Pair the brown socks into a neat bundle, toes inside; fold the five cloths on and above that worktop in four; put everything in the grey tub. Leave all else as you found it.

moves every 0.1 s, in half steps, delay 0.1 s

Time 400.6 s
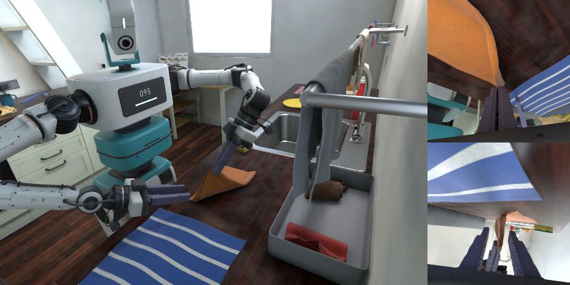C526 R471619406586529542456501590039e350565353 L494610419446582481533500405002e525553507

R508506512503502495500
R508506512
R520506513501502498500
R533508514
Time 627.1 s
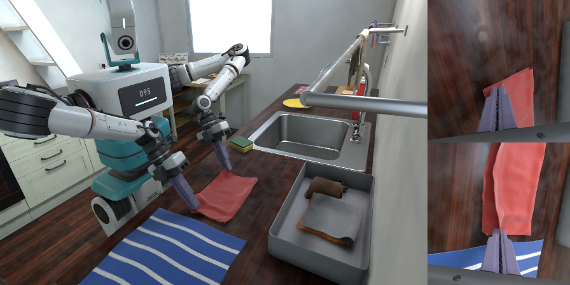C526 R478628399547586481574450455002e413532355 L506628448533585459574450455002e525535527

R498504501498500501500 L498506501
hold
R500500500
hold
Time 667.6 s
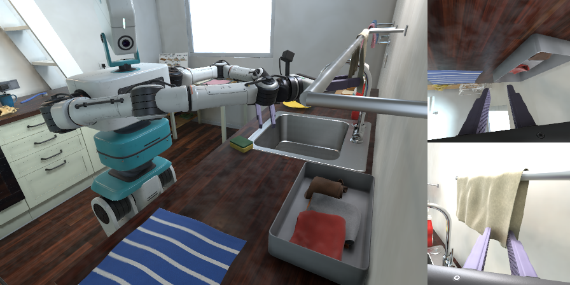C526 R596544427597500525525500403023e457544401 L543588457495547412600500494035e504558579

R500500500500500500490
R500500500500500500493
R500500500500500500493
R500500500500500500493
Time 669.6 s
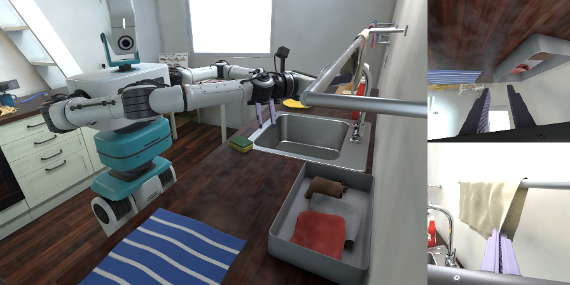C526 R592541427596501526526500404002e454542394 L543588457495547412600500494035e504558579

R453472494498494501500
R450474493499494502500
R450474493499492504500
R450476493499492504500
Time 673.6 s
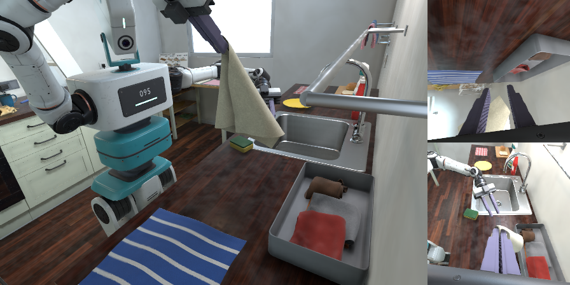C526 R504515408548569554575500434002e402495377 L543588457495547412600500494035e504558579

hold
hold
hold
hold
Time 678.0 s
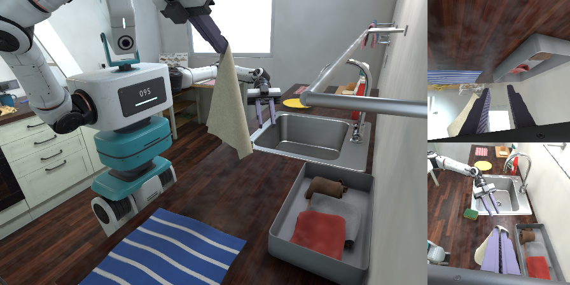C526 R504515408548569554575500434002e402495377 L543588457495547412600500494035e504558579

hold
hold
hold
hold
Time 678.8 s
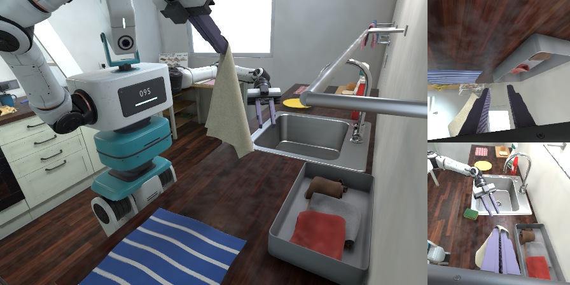C526 R504515408548569554575500434002e402495377 L543588457495547412600500494035e504558579

hold
hold
hold
hold
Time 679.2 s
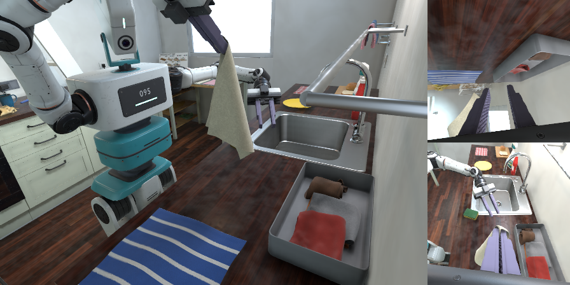C526 R504515408548569554575500434002e402495377 L543588457495547412600500494035e504558579

hold
hold
hold
hold
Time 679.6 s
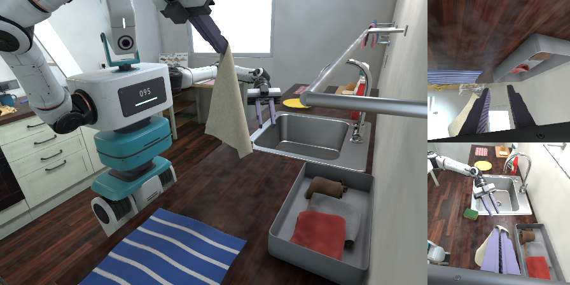C526 R504515408548569554575500434002e402495377 L543588457495547412600500494035e504558579

hold
hold
hold
hold
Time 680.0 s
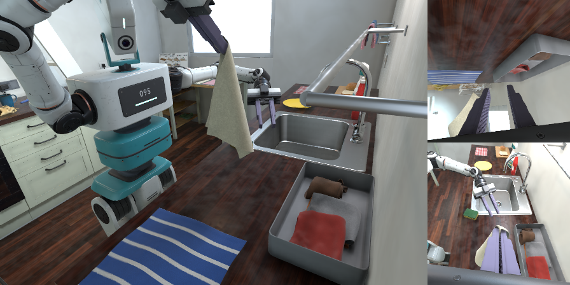C526 R504515408548569554575500434002e402495377 L543588457495547412600500494035e504558579

hold
hold
hold
hold
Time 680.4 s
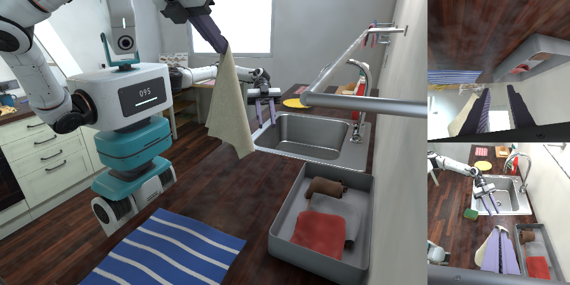C526 R504515408548569554575500434002e402495377 L543588457495547412600500494035e504558579

hold
hold
hold
hold
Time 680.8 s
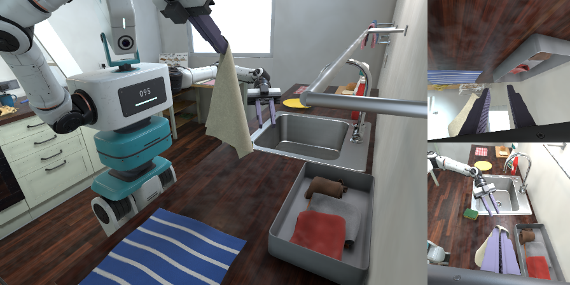C526 R504515408548569554575500433002e402495377 L543588457495547412600500494035e504558579

hold
hold
hold
hold
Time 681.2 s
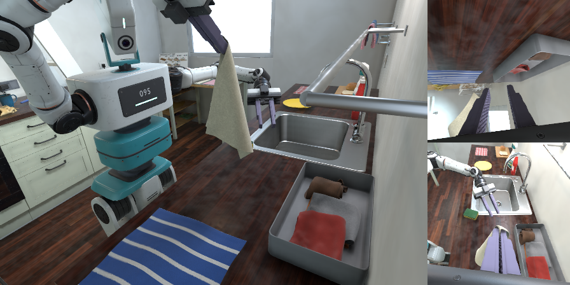C526 R504515408548569554575500434002e402495377 L543588457495547412600500494035e504558579

hold
R500500500498498501500
R500502500493496498500
R498504501487492497500e504502501 L498500501498502501500
R496504501481490497500 L496498499
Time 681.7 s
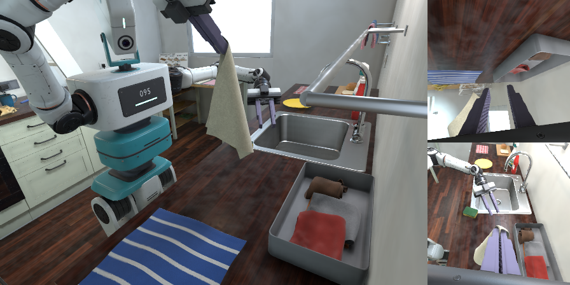C526 R504516407547571552576497435002e402495378 L543588457495547412600500494035e504558579

R498506499476488494500e506498507 L496498499498502499500
R496506499471484493500 L496498499496504499500
R493508498469482494500 L494498500496504501500
R495508497467482494500 L493498498496504501500
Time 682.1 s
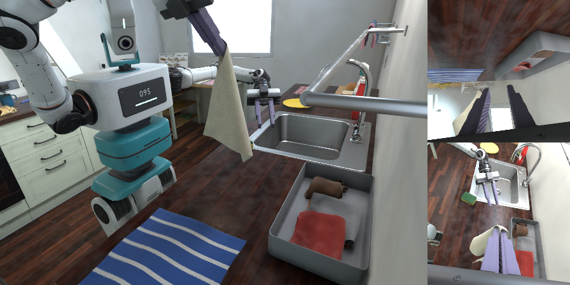C526 R503517407545578543582482446002e404495379 L542588457493545411600500492035e504558579

R495508497467482493500 L493498498496504501500
R497506497467482493500 L493500498496504501500
R497506497469482492500 L493500498496504499500
R497504497469482494500 L493498498
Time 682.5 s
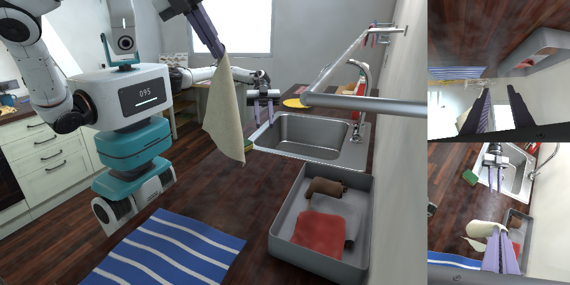C526 R502519407545585528587466464002e404492383 L540588456490542410599500489035e504559579

R497504497472480495500 L494498500496504501500
R496504499474474497500e507504496 L494498500496504501500
R496506499479470498500 L493500498496504501500
R497506497481470499500 L493500498496504501500
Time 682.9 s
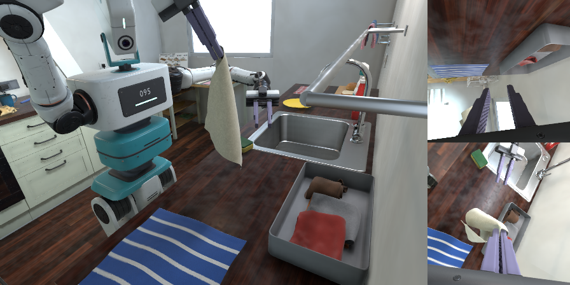C526 R502519406544588519589458484002e404491385 L539587456487540409599500486035e504559579

R498504499479470500500 L493500498496504501500
R496506501479468500500 L491498498496504501500
R496506499479468500500 L491498498496504501500
R495506497479470500500 L491500498496504501500
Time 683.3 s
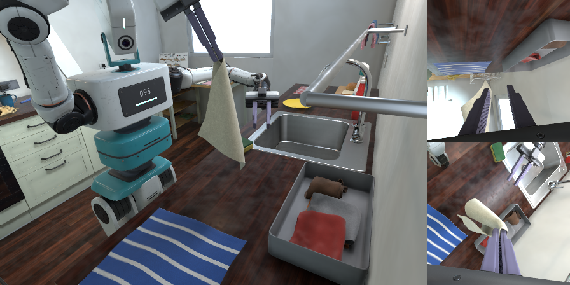C526 R501521406541590515589457516002e406492385 L537587456484537408599500483035e504559579

R498504499479470500500 L491500498496504501500
R498504499479468500500 L491500498496504501500
R498504499479468500500 L493500498496504501500
R497504497479470500500 L493500498496504501500
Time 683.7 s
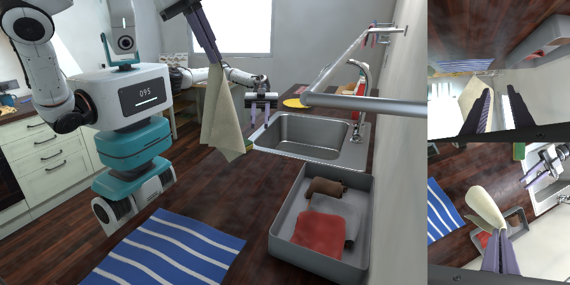C526 R500522405538592509582462543002e408492385 L535587455481534408598501480035e504560579

R498504499479470500500 L491498498496504501500
R499504498479470500500 L491498498496504501500
R499504498481468499500 L491500498496504501500
R499502498482468501500 L493500498496504501500
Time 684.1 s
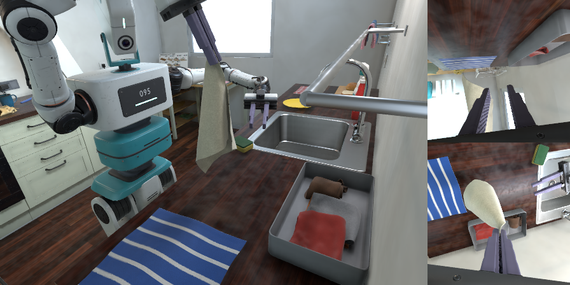C526 R500523405537593503568470567002e409492386 L533587455478531407597501477035e505560578

R499502496482468501500 L493498498496504499500
R500502500484468500500 L493498498496504501500
R500502500485466500500 L491500498498504501500
R500502500485466500500 L493500498498504501500
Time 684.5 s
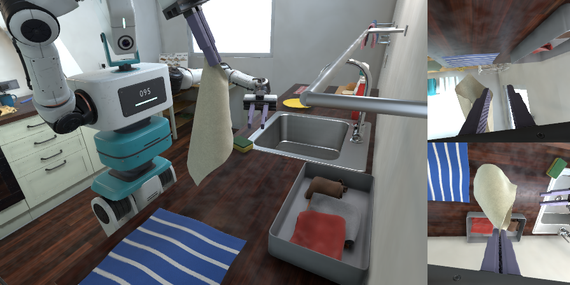C526 R500523405537593500552479583002e410493385 L532586454475528407597500474035e505561578

R500502500485466500500e498500499 L494498500496504501500
R500502500485466500500 L494498500496502501500
R500500500487468499500 L494500500496502501500
R500500500494480500500
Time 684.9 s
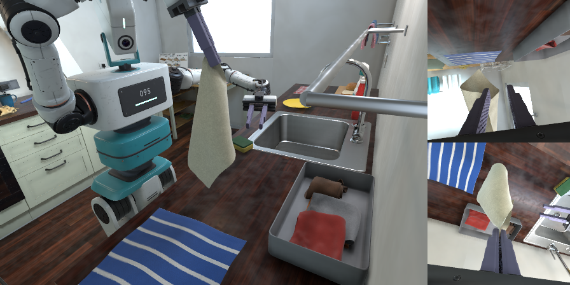C526 R500524405537593499525491596002e410493385 L530586454473526407596500472035e505561578

hold
hold
L500500500
hold
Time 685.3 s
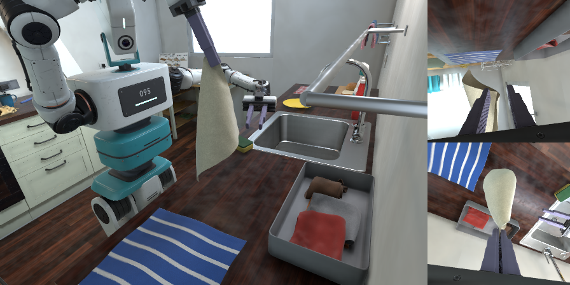C526 R500524405537593500520492598002e410494384 L530586454472525407596500471035e505562577

hold
hold
hold
R500500500492484500500 L498498499500502500500
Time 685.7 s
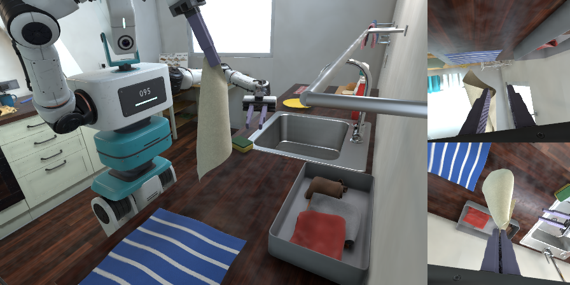C526 R500524405537593500520492598002e410494384 L530586454472525407596500471035e505562577

R500502500488470501500 L496498499498504501500
R500502500486466502500 L494500500496504501500
R500502500485466500500 L493500498496502501500
R498502501485464500500 L493498498496502501500
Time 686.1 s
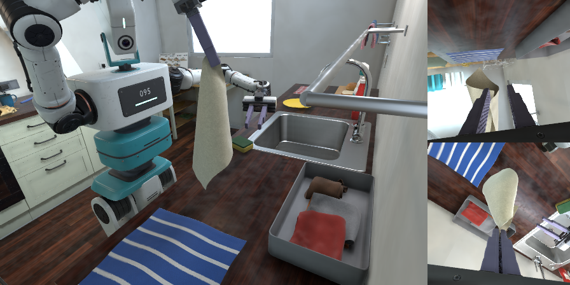C526 R500524405537593499499501600002e411495383 L529586454470523408595500469035e506562577

R499502498485464500500 L493498498496504501500
R500500500486466502500 L493500498
R500500500486466502500 L493500498498504501500
R500502500485466500500 L494498500496504501500
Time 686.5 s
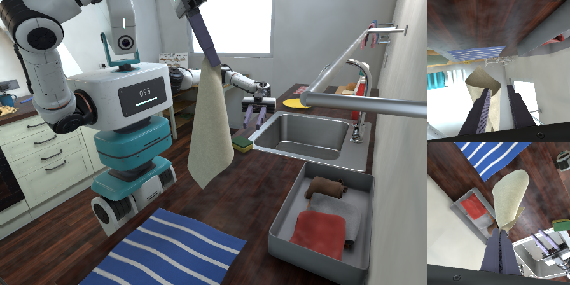C526 R500524405537593499472512595002e412496382 L527586453468521408594500467035e506563577

R500502500487466499500 L494498500497504503500
R500500500487466499500 L494500500497504503500
R500500500485466500500 L493500498
R501500502486466502500e502500501 L493500498498502501500
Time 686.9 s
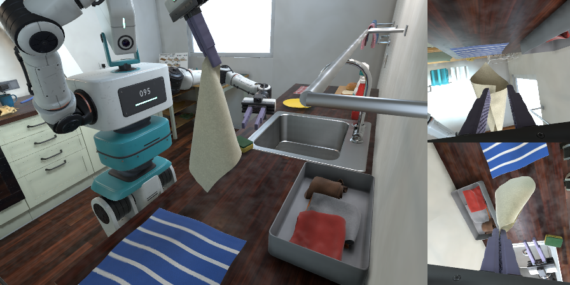C526 R500524404538593499449522583002e413497381 L526586453465518408593501464035e507564576

R500500500486464502500 L494500500498504501500
R500500500485464500500 L494500500496504501500
R500500500485466500500 L493500498
R500500500486466502500 L493498498498502501500
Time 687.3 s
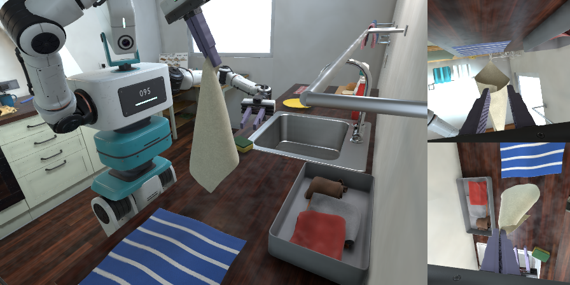C526 R500524405537593499429530563002e413498380 L525586453463516409593500462035e507564575

R500500500486466502500 L493498498498502501500
R500500500485466500500 L493500498498502501500
R500500500485466500500 L493500498498502501500
R500500500488466501500 L494500500498502501500
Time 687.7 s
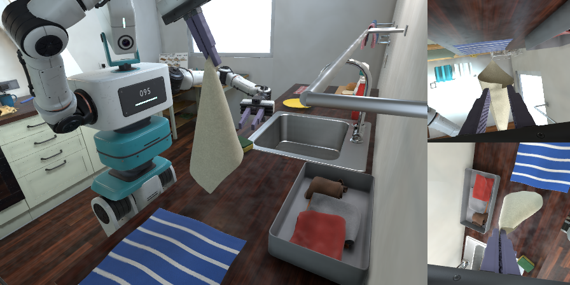C526 R500524404537593498415535539002e414499380 L523585452461515409592500461035e507565575

R501500502488464501500 L494500500497502503500
R500500500485464500500 L493500498497504503500
R499500498485466500500 L493500498
R500500500486466502500 L493500498498502501500
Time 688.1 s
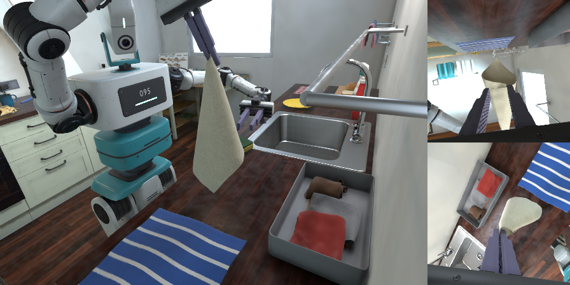C526 R500524405538593499408537511002e415500379 L522585452459512410591501459035e508565574

R500500500486466502500e501500504 L494500500498502501500
R501500502485466500500 L494500500498502501500e503496497
R500500500487466499500 L491500498498502501500
R500500500488468501500 L493500498498502501500
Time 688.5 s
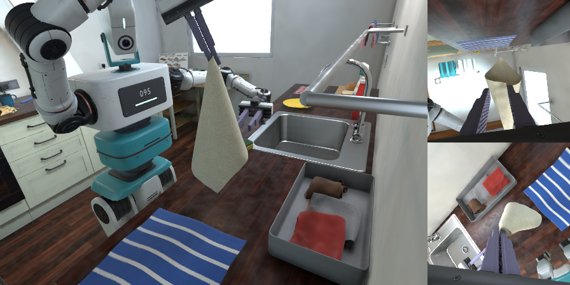C526 R500524405537593499409537483002e416500379 L520585452458511410590500457035e508565574

R500500500488472501500 L495502497498502501500
R501500502490478501500 L496500499498502501500
R500500500494484500500 L496500501498502501500
hold
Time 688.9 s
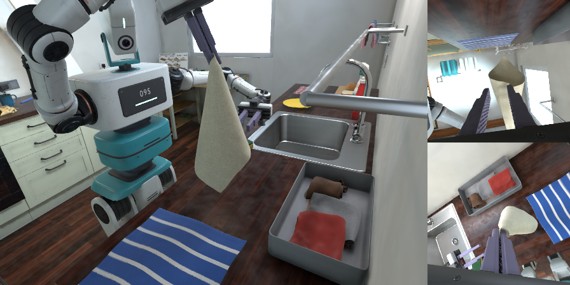C526 R500524405537593499414534462002e417501379 L519586451456509411590500456035e508566574

R499500498500496500500
hold
hold
hold
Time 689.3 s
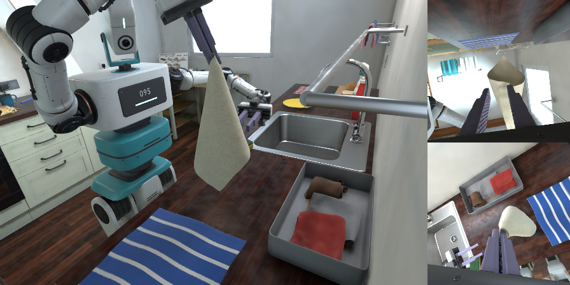C526 R500524404537593499415534460002e417502378 L519586451456509411590500456035e508566574

hold
hold
hold
hold
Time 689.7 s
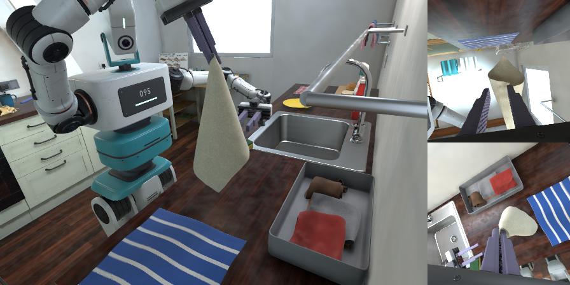C526 R500524404537593499415534460002e417502378 L519586451456509411590500456035e508566574

hold
hold
hold
hold
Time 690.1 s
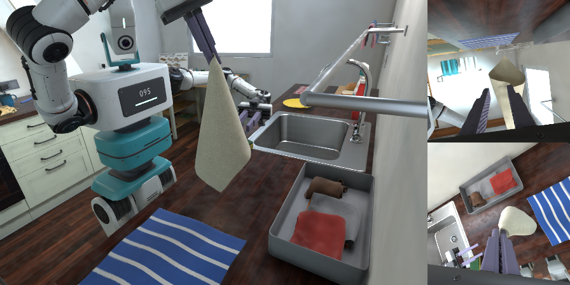C526 R500524404537593499415534460002e417502378 L519586451456509411590500456035e508566574

hold
hold
hold
hold
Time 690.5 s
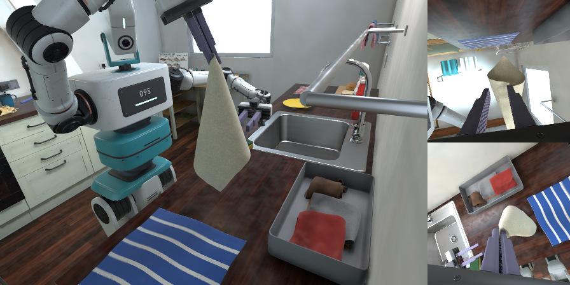C526 R500524404537593499415534460002e417502378 L519586451456509411590500456035e508566574

hold
hold
hold
hold
hold
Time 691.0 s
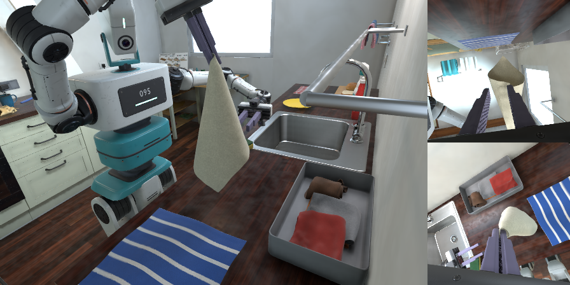C526 R500524404537593499415534460002e417502378 L519586451456509411590500456035e508566574

hold
hold
hold
hold
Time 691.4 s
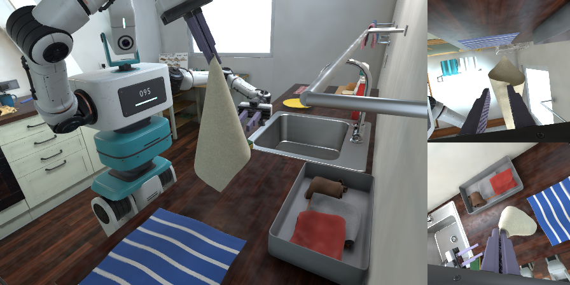C526 R500524404537593499415534460002e417502378 L519586451456509411590500456035e508566574

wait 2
R500500500502506499500
R502500499503514497500
R502500499505518495500
R502500499509522493500
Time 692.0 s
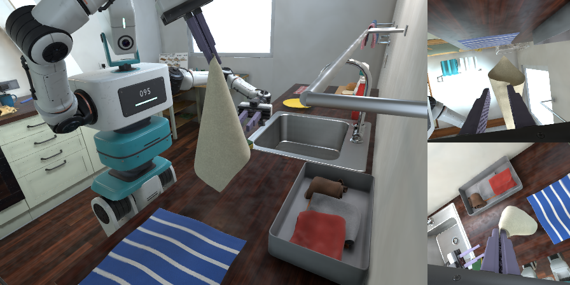C526 R500524404538592499413535465002e416501378 L519586451456509411590500456035e508566574

R504498499511528493500
R503498497511530493500
R504500499511532493500
R504500499512532492500
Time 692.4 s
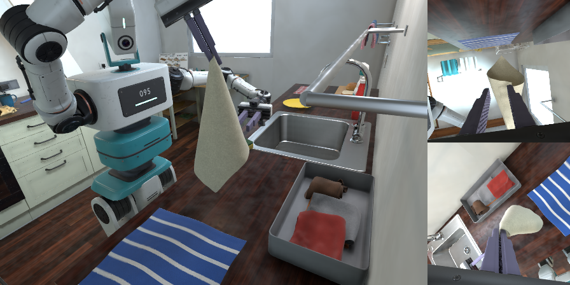C526 R500524404542591497410541485002e414501377 L519586451456509411590500456035e508566574

R503500497512532492500
R503500497511532493500
R504500499511532493500e489490505
R504500499512530492500
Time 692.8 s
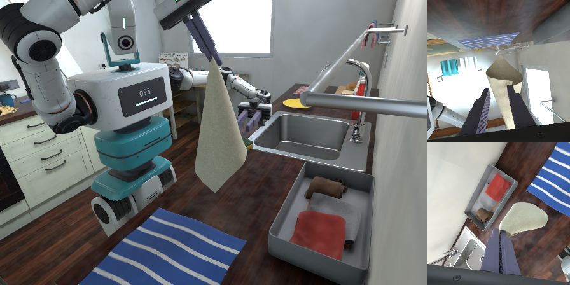C526 R501524404546589494412546512002e412500377 L519586451456509411590500456035e508566574

R503500497512530492500
R503500495512532492500
R501500498511532493500
R502498499511532493500
